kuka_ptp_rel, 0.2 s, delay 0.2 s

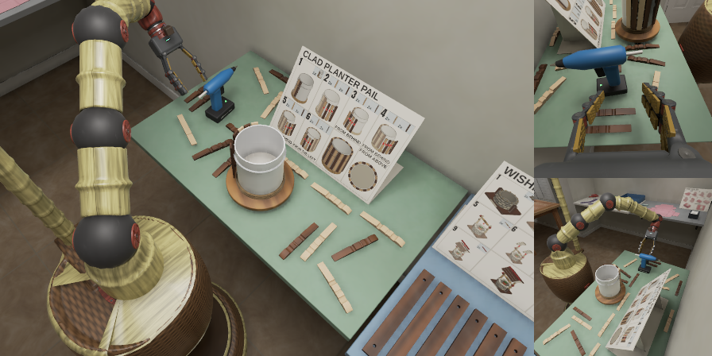R joints -48 57 -4 67 -29 96 -35, 552 379 113, 0 -72 -69, -100 1 -1, 77. Torso joints 128. Base. Camera 23 -472 1001, 40 38 -83, 69 -72 0

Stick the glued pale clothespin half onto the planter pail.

PTP_REL {A1 2.46, A2 -9.99, A3 3.55, A4 12.46, A5 8.43, A6 -18.06, A7 1.79}
GRIP(36.0)
